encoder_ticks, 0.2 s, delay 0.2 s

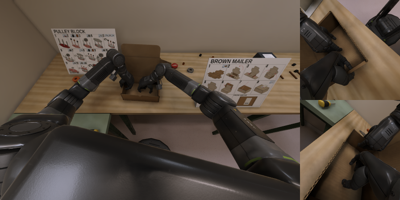R joints 60 -1 -74 59 85 -61 -52, 444 147 17, 0 1 -100, -16 99 1, 35, tips 17 12 124, 15 82 125, 7 43 74, -10 40 66, -22 39 60. L joints 37 40 -35 98 59 -101 -47, 416 285 53, -8 48 -87, -14 86 49, 0, tips 16 -37 122, 17 -60 124, 7 -44 65, -10 -42 58, -21 -41 53. Torso joints 369. Base. Head 14 59. Camera 55 19 595, 49 12 -86, 24 -97 0
2729,2038,1202,2714,3011,1358,1461,35,17,12,124,15,82,125,7,43,74,-10,40,66,-22,39,60,2468,2508,1649,3159,2719,902,1516,0,16,-37,122,17,-60,124,7,-44,65,-10,-42,58,-21,-41,53,369,0,0,2048,2203,2725

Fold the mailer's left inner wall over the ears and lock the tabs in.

2714,2040,1198,2695,3011,1363,1436,51,11,-1,124,16,87,125,7,43,74,-10,40,66,-21,39,59,2473,2505,1644,3163,2714,891,1522,0,19,-65,109,22,-30,109,7,-44,64,-10,-43,57,-21,-41,53,369,0,0,2048,2203,2724
